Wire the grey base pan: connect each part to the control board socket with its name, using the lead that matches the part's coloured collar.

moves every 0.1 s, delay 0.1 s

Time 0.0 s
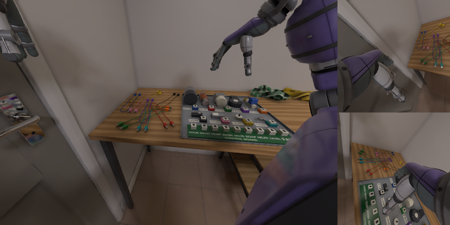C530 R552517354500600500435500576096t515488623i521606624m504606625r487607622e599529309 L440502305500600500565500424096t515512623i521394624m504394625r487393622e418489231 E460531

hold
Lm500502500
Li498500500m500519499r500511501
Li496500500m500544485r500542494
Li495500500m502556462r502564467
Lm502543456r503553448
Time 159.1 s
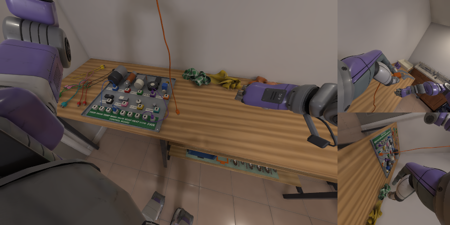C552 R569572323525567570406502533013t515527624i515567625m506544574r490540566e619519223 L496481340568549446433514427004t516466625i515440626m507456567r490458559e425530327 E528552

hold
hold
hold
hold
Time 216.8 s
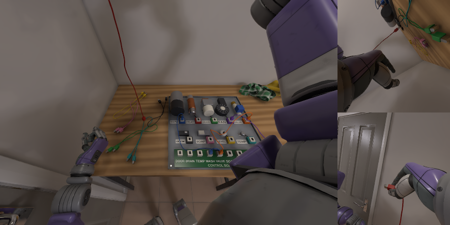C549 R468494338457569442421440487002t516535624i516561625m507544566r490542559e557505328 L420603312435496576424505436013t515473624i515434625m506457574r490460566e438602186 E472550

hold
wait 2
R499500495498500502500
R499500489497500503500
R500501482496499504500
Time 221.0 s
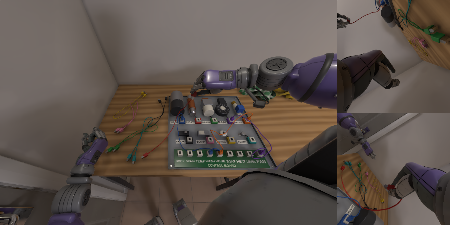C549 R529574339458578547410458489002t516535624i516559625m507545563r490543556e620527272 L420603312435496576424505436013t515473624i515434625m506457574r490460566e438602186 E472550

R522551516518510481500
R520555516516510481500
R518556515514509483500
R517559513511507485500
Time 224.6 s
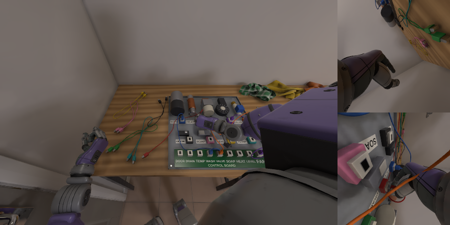C549 R546632352506555584400498508001t515537624i517560625m506545563r490543556e608542299 L420603312435496576424505436013t515473624i515434625m506457574r490460566e438602186 E472550

R500500500500504500500i502483493
R498498500499508500500t504514495
R498499501499511500500
R499500501500511500500t503513495i502487495
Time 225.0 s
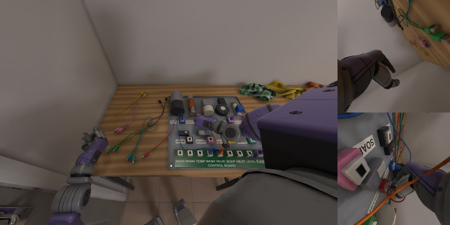C549 R546631352512555582401497516001t516535624i516559625m506545563r490543556e607542299 L420603312435496576424505436013t515473624i515434625m506457574r490460566e438602186 E472550

R500503500500504500500t502509497i500493498
R502505499500497499500t503511496i501491497
R503505499500496499500t503514496i501490497
R502504499500498500500t504515495i502488496
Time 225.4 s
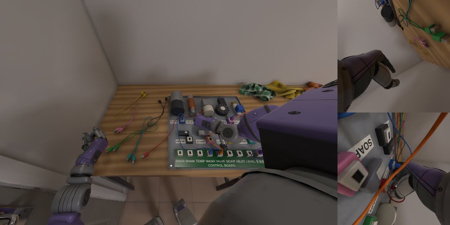C549 R546632352514555582402498518002t515535624i516559625m506545563r490543556e606543300 L420603312435496576424505436013t515473624i515434625m506457574r490460566e438602186 E472550

Rt504516494i502486495
Rt504517494i502485494
hold
hold
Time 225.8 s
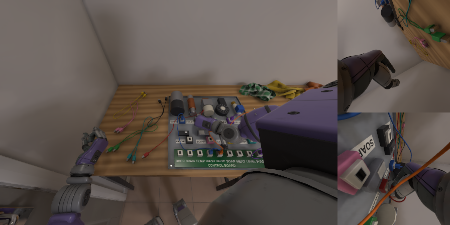C549 R546632352513555583402497518001t515535624i516559625m506545563r490543556e607543300 L420603312435496576424505436013t515473624i515434625m506457574r490460566e438602186 E472550

R501500501499495500500t504515495i502486495
R501497501500490500500t504514496i502487496
R501494501500488500500t504513496i502488496
R500493500500489499500t503510497i501491497
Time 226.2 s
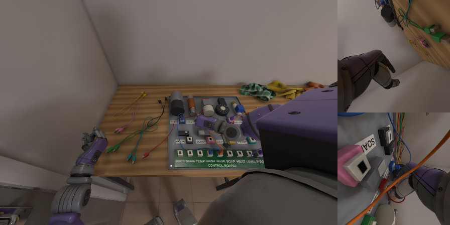C549 R546631352506555583400497509002t516535624i516559625m506545563r490543556e607542299 L420603312435496576424505436013t515473624i515434625m506457574r490460566e438602186 E472550

R500492500500493499500t501506498i501495498
R500492500500497500500t499504499i500496499m500500501r500500501
Rm500500502r500499502
Rm500500503
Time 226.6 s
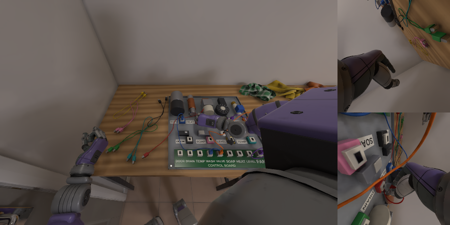C549 R546628352499555584400498500002t518535624i516561625m506545563r490543556e610539297 L420603312435496576424505436013t515473624i515434625m506457574r490460566e438602186 E472550

Rr500499502
hold
R500500500501499499500
R501501498508495494500
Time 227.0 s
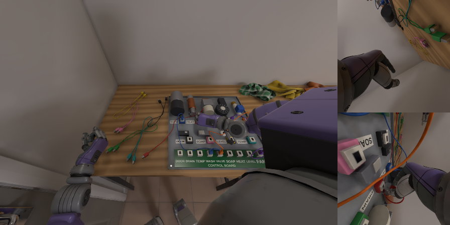C549 R546628352499555584400498500003t517535624i515561625m506544566r490542558e610539296 L420603312435496576424505436013t515473624i515434625m506457574r490460566e438602186 E472550

R501504497513492490500
R501506498510494492500
R501508500
R500507500501499499500
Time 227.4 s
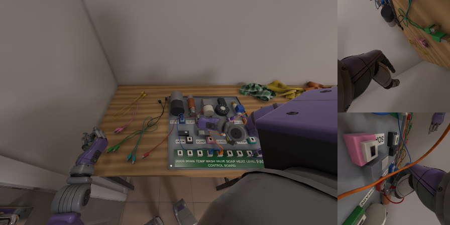C549 R546629352497544590401509492003t517535624i515561625m506544566r490542558e609540297 L420603312435496576424505436013t515473624i515434625m506457574r490460566e438602186 E472550

R500505500500500500500
R500504500500501500500
R500504500500502500500t499504499i501495499m500500501r500500501
R500503499
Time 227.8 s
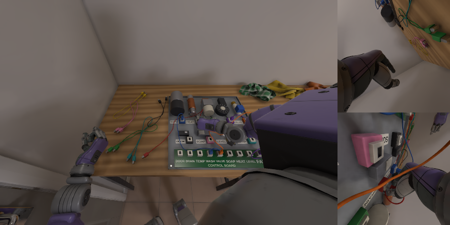C549 R546631352497543590401509493002t517535624i516561625m506544566r490542558e608542298 L420603312435496576424505436013t515473624i515434625m506457574r490460566e438602186 E472550

hold
hold
hold
R501502501500502500500t501506498i501493498
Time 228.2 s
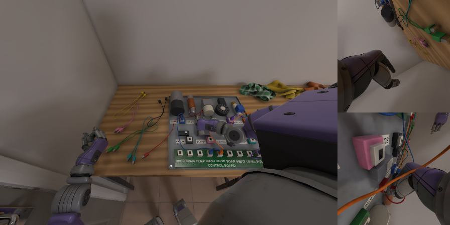C549 R546631351498543590401509494002t516535624i516561625m506544566r490542559e608542299 L420603312435496576424505436013t515473624i515434625m506457574r490460566e438602186 E472550

R501504501500504500500t501508498i501491497m500500499r500500499
R501505500500505500500t501509497i502489496m500500498r500501498
R501506500499505500500t501510497i502488496m500500497
R502507501t502511496i502486495r500501498
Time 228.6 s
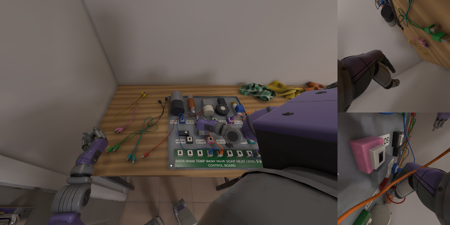C549 R546632352503543590400509499001t515536624i516561625m506544565r490542558e607544300 L420603312435496576424505436013t515473624i515434625m506457574r490460566e438602186 E472550

R503507500t504512496i503484495
R503506501t504513496i503484494m500501499
Rr500500499
R503504501t504512496
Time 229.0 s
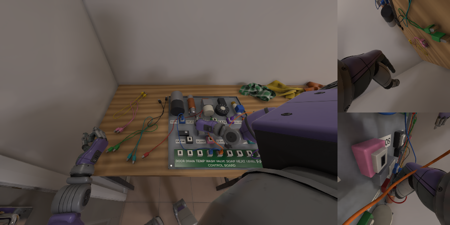C549 R546633352504543590400508500001t514537624i516561625m506545563r490543557e606545300 L420603312435496576424505436013t515473624i515434625m506457574r490460566e438602186 E472550

hold
Rt504515495i503481493
R502501501t505520492i504475490
R500499501t504516494i504481493
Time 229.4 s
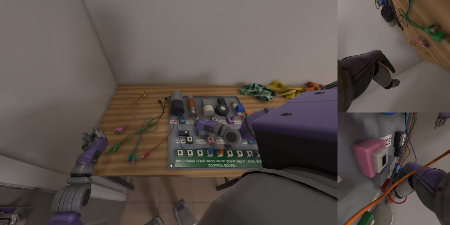C549 R546633352504543590400508500001t515537624i515561625m506545563r490543556e606545300 L420603312435496576424505436013t515473624i515434625m506457574r490460566e438602186 E472550

Rt501505498i501493498
R501501500t499499500i498501500
Rt498499500i497502500
Rt499498500i499502500
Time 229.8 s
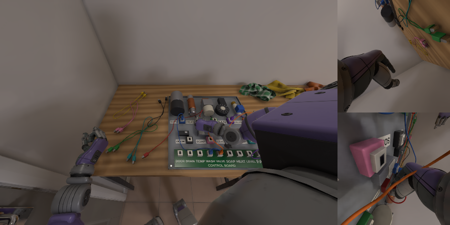C549 R546633351504544590400509500003t515536624i516562626m506545563r490543556e606544300 L420603312435496576424505436013t515473624i515434625m506457574r490460566e438602186 E472550

Rt499498500i499502500
Rt500498500
Ri500501499
Rt500497500m500500502r500499502
Rt500497500i500499500m500498504r500499505
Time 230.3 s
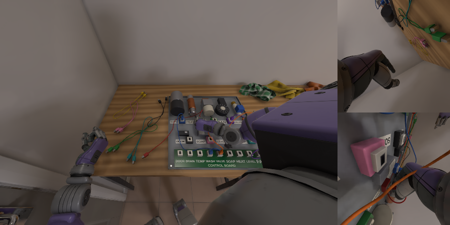C549 R546633352504544590400509500006t514534624i515564625m506545563r490543556e606544300 L420603312435496576424505436013t515473624i515434625m506457574r490460566e438602186 E472550

R500498500501499500500t501497500m500498508r500497506
R499489501501495500500i500499500m500499504r500498506
R499480501500492500500m500500502r500499505
R500481501500493500500t500499501m500500502r500500504
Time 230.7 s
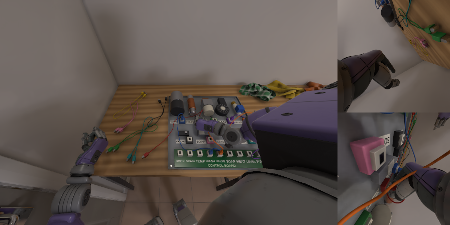C549 R546631352502543590400509498008t515530624i515564625m506543569r490540562e607543299 L420603312435496576424505436013t515473624i515434625m506457574r490460566e438602186 E472550

R500489500m500500502
R499496500m500500502
Rm500500502
Rm500500502
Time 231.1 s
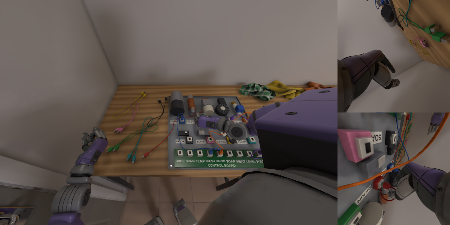C549 R546626352496543590401509492009t515529625i516564625m507543571r490540566e610539296 L420603312435496576424505436013t515473624i515434625m506457574r490460566e438602186 E472550

Rt500504500m500500503
Rt500507500i500497501
hold
Rt500505499i500496500
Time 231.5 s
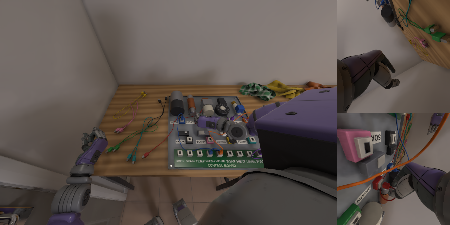C549 R546626352496543590401509492004t515534625i515563626m507543574r490540566e610539296 L420603312435496576424505436013t515473624i515434625m506457574r490460566e438602186 E472550

Ri501494500
Rt500507498i501492498
Rt500501500i500498500
Rt500503499i500495498
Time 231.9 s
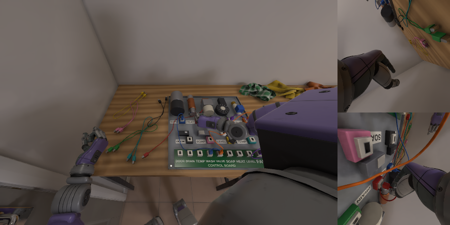C549 R546626352496543590401509492000t515539624i516556625m507543574r490540566e610539296 L420603312435496576424505436013t515473624i515434625m506457574r490460566e438602186 E472550

Rt501509497i502489496m500500497r500500497
Rt502516494i503482493
Rm500500497r500500497
R501503500t502516494i503483493m500500497r500500497
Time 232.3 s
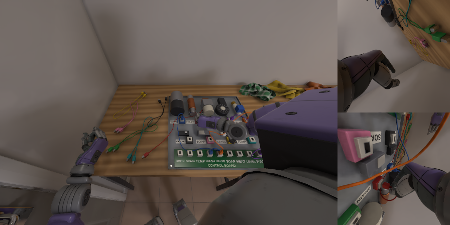C549 R546626352496543590401509492000t515540623i516555625m507543571r490540563e610539296 L420603312435496576424505436013t515473624i515434625m506457574r490460566e438602186 E472550

R502507500t502515494m500500497r500500497
R503510499t502514495i503484494m500500497
R504512498t502513495i503486494m500500497r500501497
R505513499t503511496i503486495m500500497
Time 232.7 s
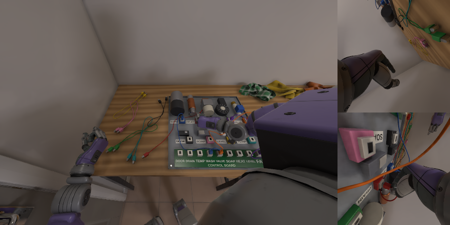C549 R546627352496542591401508492000t513540623i516556625m507544568r490540560e609540297 L420603312435496576424505436013t515473624i515434625m506457574r490460566e438602186 E472550

R505514499t504509497i502487495m500500497r500501497
Rt504508498i502488496m500500497r500501498
Rt505507498i502488496r500501498
Rm500501498r500501499
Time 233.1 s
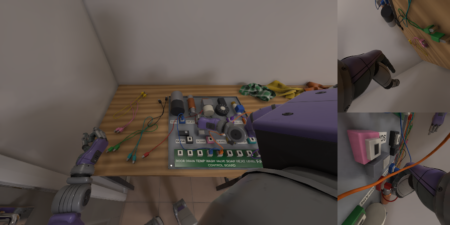C549 R546629352496541591401508492000t511541623i516557626m507544565r490542557e609541298 L420603312435496576424505436013t515473624i515434625m506457574r490460566e438602186 E472550

Rt505506498i502489496r500501499
R503507498i502490497
R501501498t504501500i501495498m500500502r500500502
R499494499t504493501i500503499m500497504r500498506
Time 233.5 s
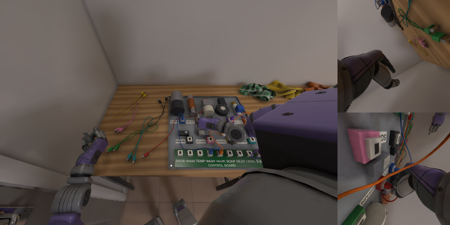C549 R546629352496542591401508492000t512540623i516557626m507545563r490543556e609541298 L420603312435496576424505436013t515473624i515434625m506457574r490460566e438602186 E472550

R498493499t503488501i499508499m499499509r500498506
R499494498t501488501i499510500m499500508r500499506
R500495496i499508501r500499505
R500492492t500497500m500500502
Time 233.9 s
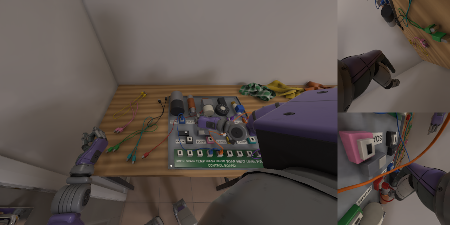C549 R546626351496543590401509492010t515529624i515565625m506543572r490541563e610539297 L420603312435496576424505436013t515473624i515434625m506457574r490460566e438602186 E472550

R500484485m500500502
R500477479r500500501
R496469476498501502500i500499500
R490465476495501504500
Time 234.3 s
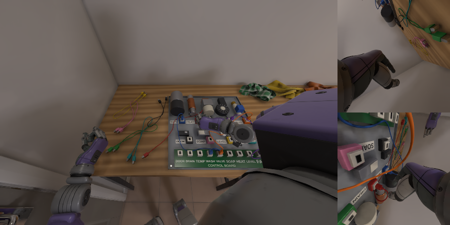C549 R546619344496543590401509492013t515528624i515567626m506544574r490540566e612535292 L420603312435496576424505436013t515473624i515434625m506457574r490460566e438602186 E472550

R482469478487502509500e510481479
R477476481480504514500
R474482484476505517500
R473488485475505517500
